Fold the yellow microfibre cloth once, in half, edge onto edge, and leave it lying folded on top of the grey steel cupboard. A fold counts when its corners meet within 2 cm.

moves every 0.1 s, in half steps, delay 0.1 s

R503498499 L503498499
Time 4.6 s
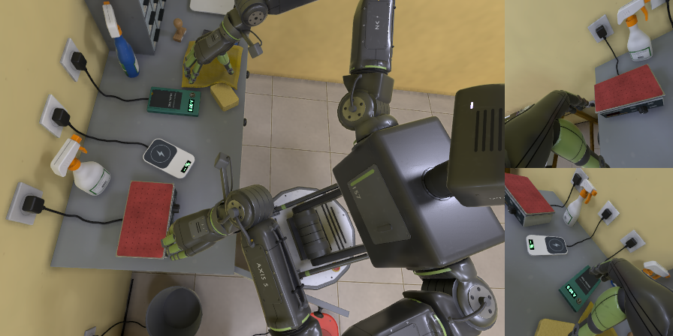C569 R487669384500600500405500470096t515488623i521606624m504606625r487607622l472604602e581603412 L483663272500600500595500531096t515512623i521394624m504394625r487393622l472396602e540629211

Rm500498500
Ri498500500m500481499r500489501l500498501
Ri496500500m500456485r500458494l502476507
R502496497i495500500m502446462r502437467l506446496
Rm502461457r503451448l507440468
Ri498500500m502484470l505463455
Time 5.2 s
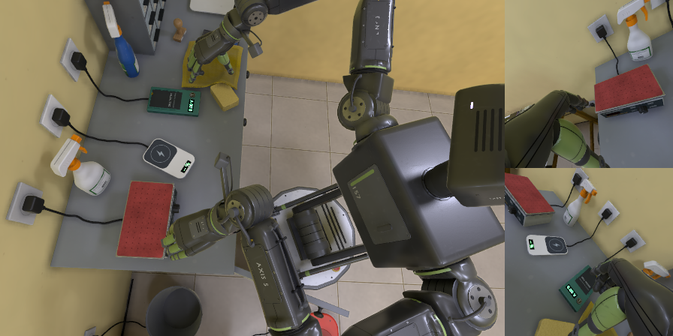C569 R487669384500600500405500470076t515488623i517605624m505552598r489549601l476561605e581603412 L483663272500600500595500531096t515512623i521394624m504394625r487393622l472396602e540629211

Rl501490466 L502498497
Rm500499494
Rt500501500i500499500m500500496r500501495l500501494
R503500502501500503500t500512501i500489501m500500497 L503498499
R508504507499502506500t500515501i500487501
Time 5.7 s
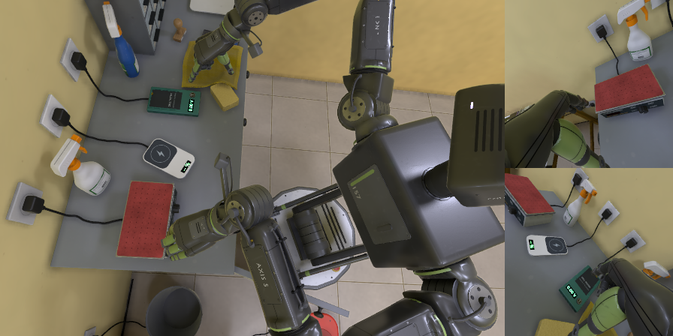C569 R488669384500600500405500470070t515489623i515604624m506544575r490540568l478539561e581603412 L483663271500600500595500531096t515512623i521394624m504394625r487393622l472396602e540629211

R513512514497506512500t500514501i500485501
R518520520496510519500t500513500i500486500
R522524526494514522500t500513500i500487500
R523526527493516524500t500513500i500488500
R523526525496518523500t500511500i500489500e507442465
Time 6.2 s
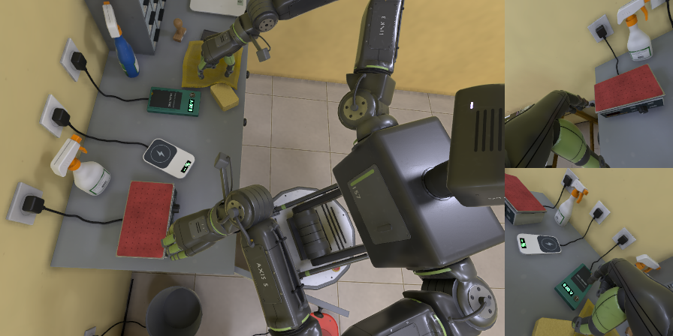C569 R491674389485599497404485478035t515512624i515580625m506544574r490540566l479539560e590601410 L483663272500600500595500531096t515512623i521394624m504394625r487393622l472396602e540629211

R520524517496516519500t500509500i500495500e460400437
R517522510495514516500t500502500i500496500e420396423
R515524514497518521500t500502500e419436444
R518526520498520524500t500504499i500494499e445484480
R523528525499524525500t501517496i502482496m500500497r500500497l501501498e464512507
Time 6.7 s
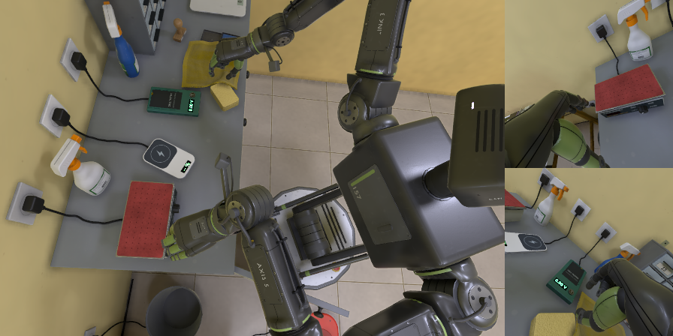C569 R495681394467594498406467495021t515522624i516571625m506544574r490540566l479539560e576582396 L483664271500600500595500531096t515512623i521394624m504394625r487393622l472396602e540629211

R526530522499524525500t500506499i500494499m500500499r500500499l500500499
R528530516502526524500t500496501i499506501m500500501r500500501l500500501
R528530512504526525500l500500501
R528530507505528524500
R530530504505528524500
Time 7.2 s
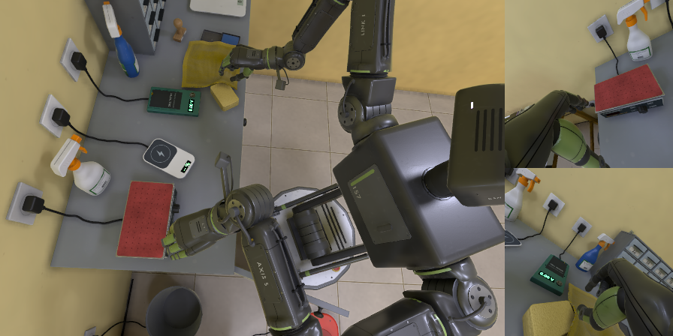C569 R502689400447584509417447515017t515525624i515569625m506544574r490540566l479539560e570593405 L483663272500600500595500531096t515512623i521394624m504394625r487393622l472396602e540629211

R531530499507528525500
R530530496508528523500
R528528495507526520500
R525522493506524517500
R518514492506518513500
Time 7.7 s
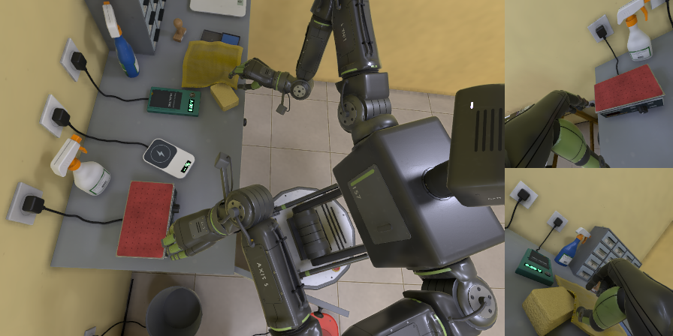C569 R509697401437572528434431530019t515523624i515570625m506544574r490540566l479539560e564616415 L483663272500600500595500531096t515512623i521394624m504394625r487393622l472396602e540629211

R511508493505510507500
hold
hold
hold
hold
R503498499
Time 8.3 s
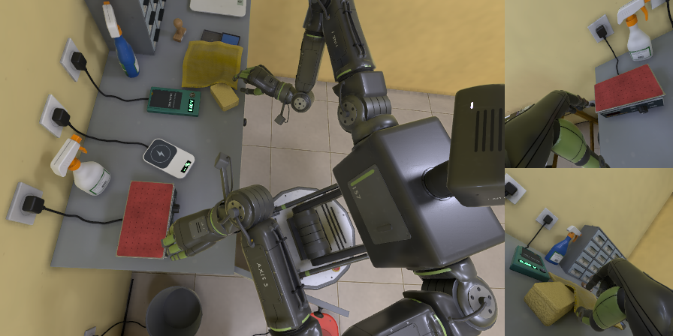C569 R511699400435568534440427532019t515523624i515570625m506544574r490540566l479539560e562622416 L483663271500600500595500531096t515512623i521394624m504394625r487393622l472396602e540629211

R503502499500502500500
R500510500
R497520501
R496528502
R492528507
R484520516
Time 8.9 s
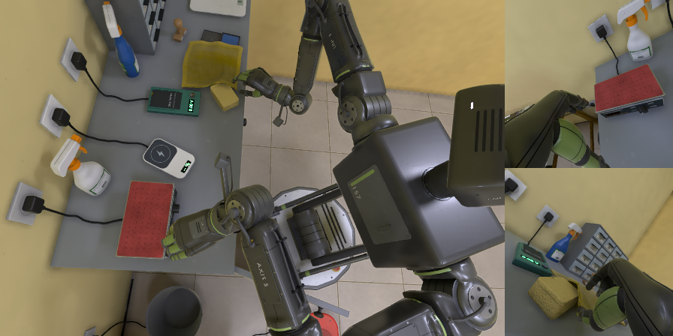C569 R510704400436568535440427533019t515523624i515570625m506544574r490540566l479539560e560628417 L483663272500600500595500531096t515512623i521394624m504394625r487393622l472396602e540629211

R479510520
R479500520
R484496516
R490496510
R495498504
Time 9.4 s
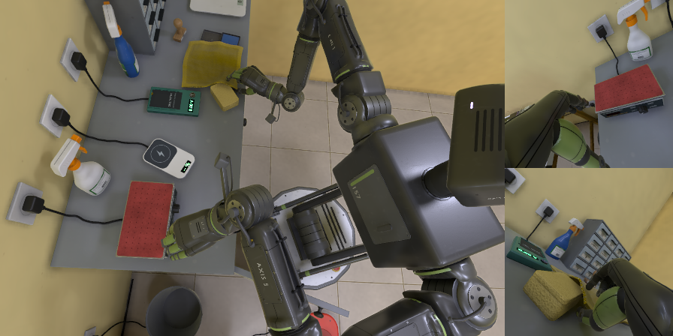C569 R505706405436568535440427532019t515523624i515570625m506544574r490540566l479539560e561627417 L483663272500600500595500531096t515512623i521394624m504394625r487393622l472396602e540629211

hold
hold
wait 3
R504496498
hold
hold
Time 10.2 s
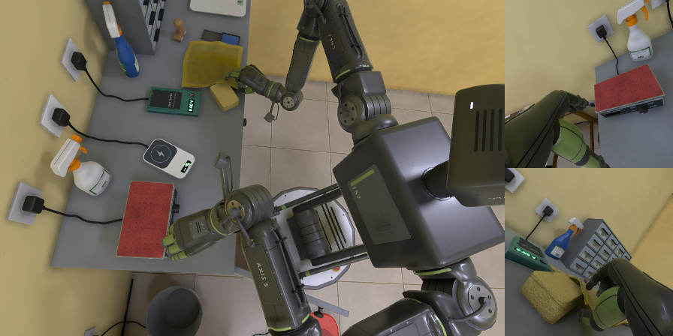C569 R504706406436568535440427532019t515523624i515570625m506544574r490540566l479539560e561627417 L483663271500600500595500531096t515512623i521394624m504394625r487393622l472396602e540629211

R501496498
hold
Rt500505500i500496500
hold
R503496499t500505500i500496500
R504496498t500504500i500496500
R504496498t500504500i500496500
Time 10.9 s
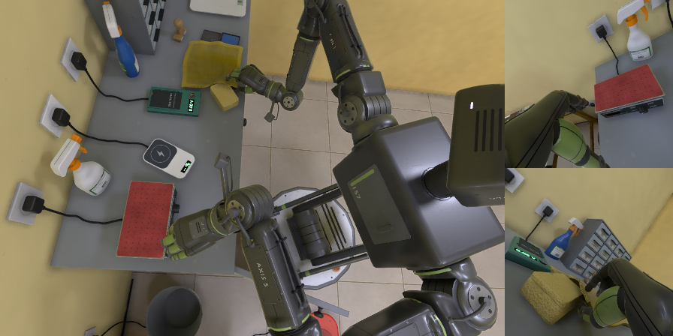C569 R504706406436568535440427533010t515529624i516566625m506544574r490540566l479539560e561626417 L483663272500600500595500531096t515512623i521394624m504394625r487393622l472396602e540629211

R504496498t500504500i500496500
Rt500504500i500496500
R504496498t499504500i500496500
R504496498t499504500i500495500
R504496498t500504500i501495500
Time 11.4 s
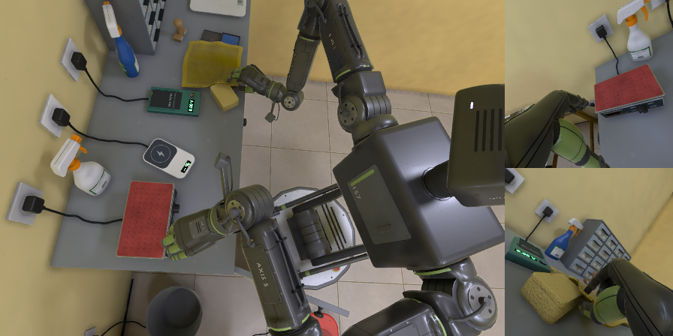C569 R505705405436568535440427533001t515535624i516560626m506544574r490540566l479539560e561626417 L483663272500600500595500531096t515512623i521394624m504394625r487393622l472396602e540629211

R504496498t500504500i500495500
Rt500504500i500494500
Rt500504500i501494500
Rt500505500i501493499
Rt500507500i501491498
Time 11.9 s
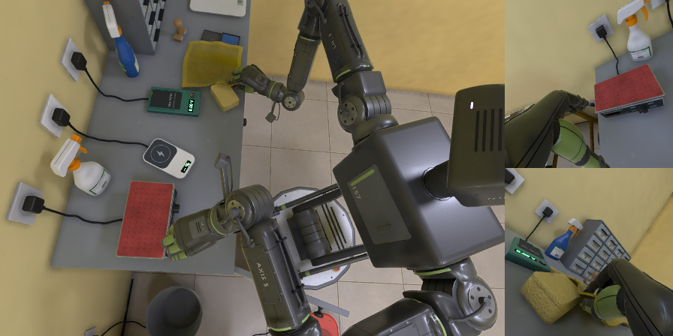C569 R505705405436568535440427533000t515539625i516555627m506544574r490540566l479539560e561626417 L483663271500600500595500531096t515512623i521394624m504394625r487393622l472396602e540629211

Rt500508499i500495499
Rt501507497i502491497r500500499
R500492500t501512495i502486495m500500497r500500497l500500498
R500484500500498500500t502515494i503482494l501500497
R499472502498496496500m500500497r500500497
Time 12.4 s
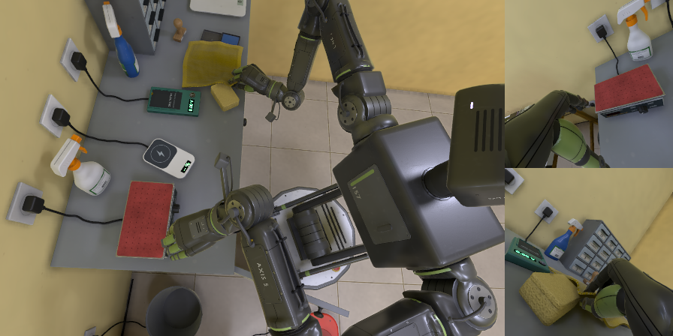C569 R505704405436568534440427532000t515539625i516553626m506544572r490540564l479539558e561624416 L483663272500600500595500531096t515512623i521394624m504394625r487393622l472396602e540629211

R496460502497496494500m500500497r500500497l501501497
R491446508496496491500m500500497r500500497
R485438514494494490500m500500497r500500497l500500498
R479432525494492487500m500500497r500500497l500500498
R474428529495492485500m500500497l500500498
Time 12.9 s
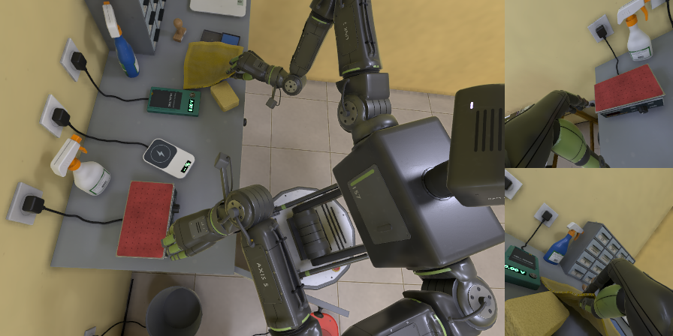C569 R502691409441575528432434533000t515538626i516552626m506544567r490540560l479540554e569603411 L483663271500600500595500531096t515512623i521394624m504394625r487393622l472396602e540629211

R470428531495492485500m500500497r500501497l500501498
R471432530494492487500m500500497l500501498
R478448522494494490500
R486466513497496494500m500501498r499501499l500501499
R494484506
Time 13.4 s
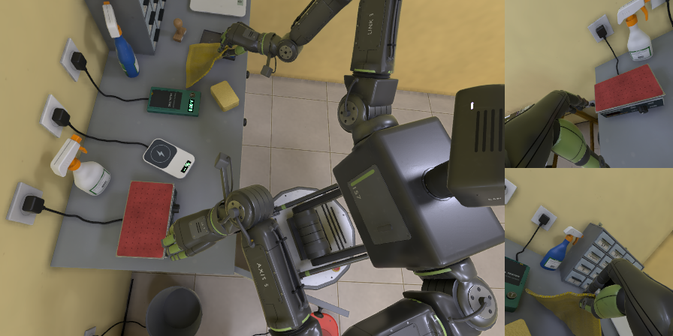C569 R495676416447582521424443532000t515538626i516552626m506544563r490541557l478541551e577586400 L483663271500600500595500531096t515512623i521394624m504394625r487393622l472396602e540629211

Rr499502499
hold
hold
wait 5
Li498500500m500512501r500507501l500501501
Li496500500m500543488r500533498l502518507
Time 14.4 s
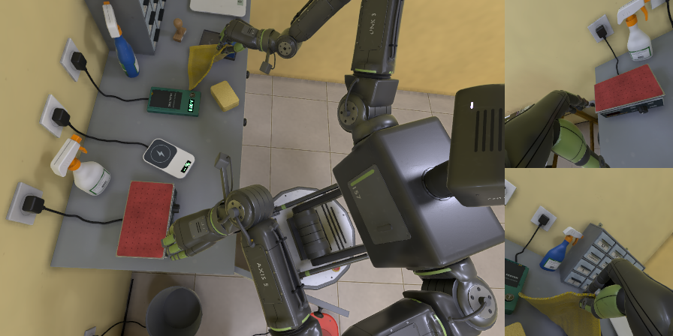C569 R495676416447582521424443531000t515538626i516552626m506545563r490543556l478542551e577586400 L483663272500600500595500531096t515512623i521394624m504394625r487393622l472396602e540629211

Li495500500m501558464r502561474l505549500
Lm502542455r502553453l507562474
Li498500500m502518467r504528453l505542452
Lm501504486r502506474l503514463
Lm500502493r500501492l500498483
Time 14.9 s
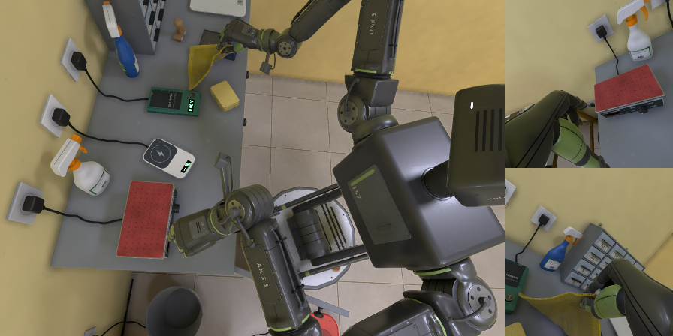C569 R495676416447582521424443531000t515538626i516552626m506545563r490543556l478542551e577586400 L483663271500600500595500531072t515512623i516395624m506456580r490460574l479463570e540629211

Lm500500496r500500495l500499494
R501490498501500498500 L504498498502500501500t500490501i500510501m500500497
R500480500499498497500 L506498497505500503500t500488502i500511502
R496464502498494496500 L510500494510500503500t500486501i500514501
R491440504494490494500 L515502490516502505500t500488500i500513500
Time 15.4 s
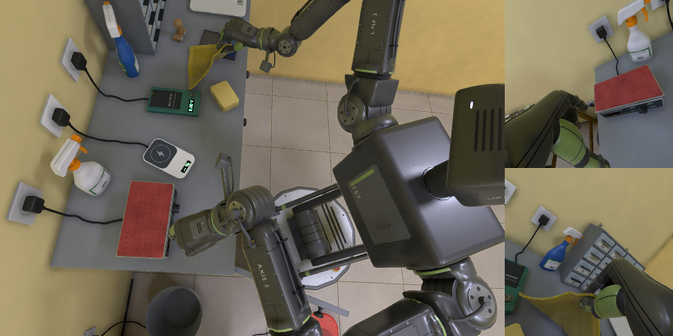C569 R494674416448583520423445531000t515538626i516552626m506545563r490543556l478542551e579583398 L484663271499600503595500531057t515502625i515405625m506456574r490460567l478461560e541630209

R487420506492486493500 L520504489523502509500t500490500i500511500
R486402508492482491500 L524504486528502512500t500490500i500509500
R485396510492482491500 L528504488531502511500t500490500i500510500m500500499r500499499l501499499
R486394508492482491500 L528504488531500511500t500499500i500503500m501500500l501500500
R486400492490482490500 L526506487531500511500t500501500i500501500m500500501
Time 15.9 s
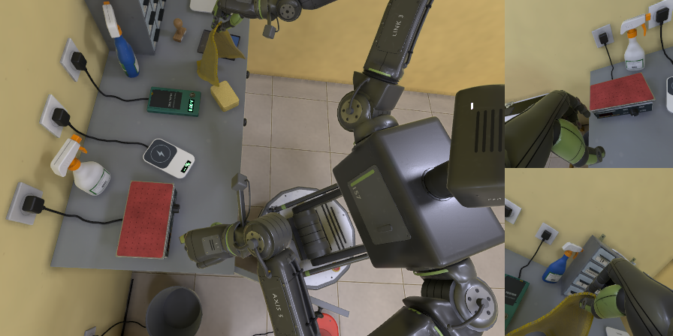C569 R490651418453588506415453523000t515538626i516552626m506545563r490543556l478542551e600585397 L489665269491596525595501530031t515486625i515423626m506456574r490460566l479461559e547640195

R486410464490482490500 L526508487531502511500t500500499i500498500
R484430435490480490500e505536528 L525508485531502511500t500498500e541540450
R486456413491480488500e492536530 L524508482531502511500
R491476404490482490500e484538532 L525508485531502511500m500500499
R494492399490482490500e478528526 L526508487531502511500
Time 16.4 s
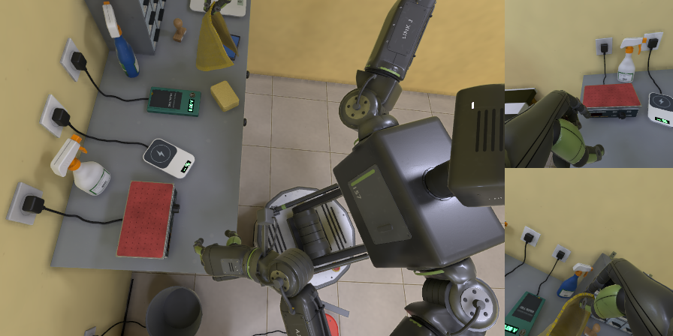C569 R486633403462592490408463511000t515538626i516552626m506545563r490543556l478542551e602596405 L495667267481584551596504529032t515486625i515421626m506456575r490459566l479461560e559652182

R492496398490480490500 L526508487530502513500
R492498398490480490500 L526508487531502511500
R493500397490480490500 L524508486531502511500
R496500396490482490500 L524510486531500511500
R496502396490482490500e455488497 L526510487531500511500
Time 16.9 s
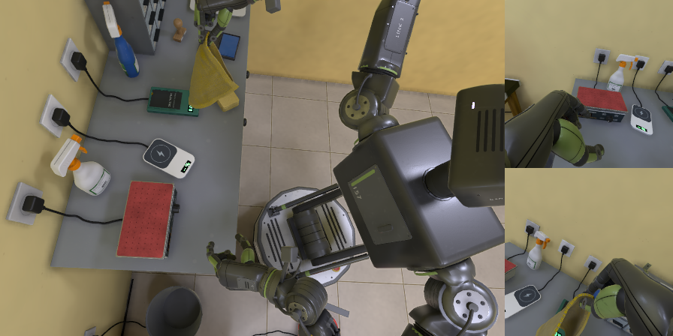C569 R484633376474594476404473498000t515538626i516552626m506545563r490543556l478542551e592596407 L502668265474565572595506529032t515486625i515421626m506456574r490459566l479461560e575665173

R497504397489480491500e453490498 L526510487531502511500
R499506398489480491500e450492499 L525508489530502513500
R503508400490480490500e446492497 L525508489530502513500
R505512399490482490500 L525510489529502510500
R506512397489482491500 L520510489525502508500
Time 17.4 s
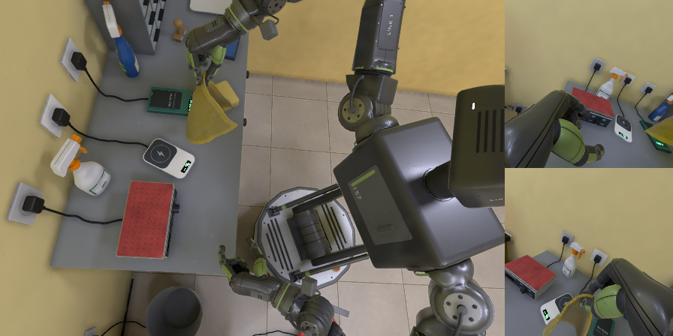C569 R484635348488593465403481483000t515538626i516552626m506545563r490543556l478542551e578593406 L508670263470540586595508530032t515486625i515421626m506456574r490459566l479461560e592675170

R507512400489482491500 L517508491521500508500
R506512406489482491500 L511504493515500506500
R505512415491486492500e451480474 L506500497
R505510427e465464461 L503500499503500502500
R507506437e478458455
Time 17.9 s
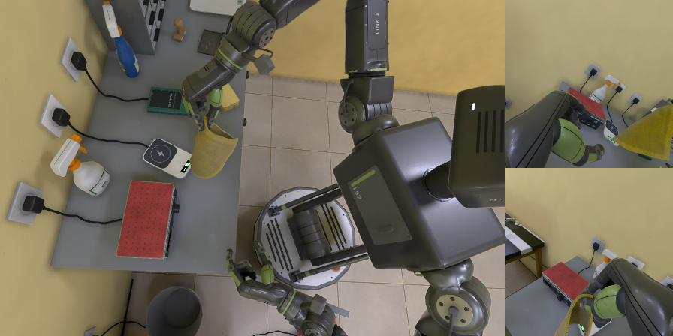C569 R486638323501590456405487470000t515538626i516552626m506545563r490543556l478542551e565587399 L511671262469526591595509530032t515486625i515421626m506456574r490459566l479461560e599680171

R507504448e483468462
R505504464e485482475
R503502479e488492489
R502498489e491498495
R500498496e497500498
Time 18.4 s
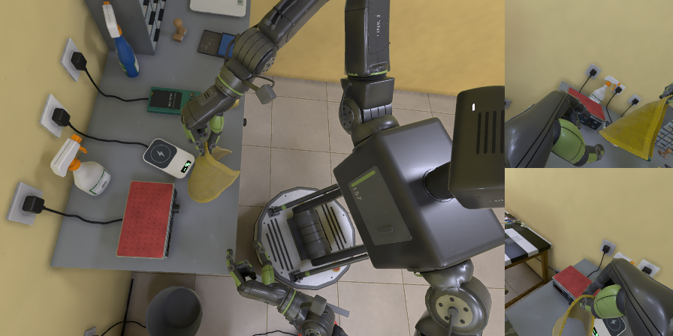C569 R487639313501590456405486470000t515538626i516552626m506545563r490543556l478542551e562582394 L511671262468525591595509530032t515486625i515421626m506456574r490459566l479461560e599681171

Re498502499
L501498498
hold
hold
hold
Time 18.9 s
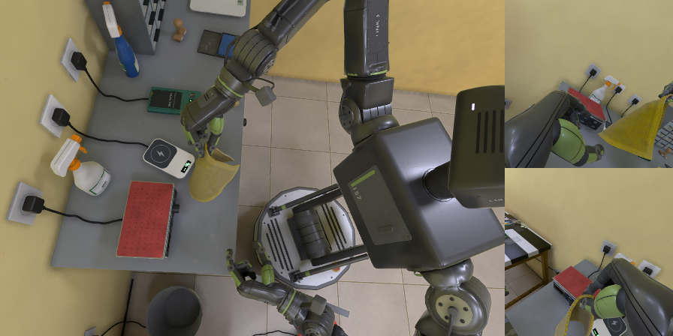C569 R487639312501590456405486471000t515538626i516552626m506545563r490543556l478542551e562583393 L511671262468526591595509530032t515486625i515421626m506456574r490459566l479461560e599681171

R502498501 L503496499
hold
hold
hold
hold
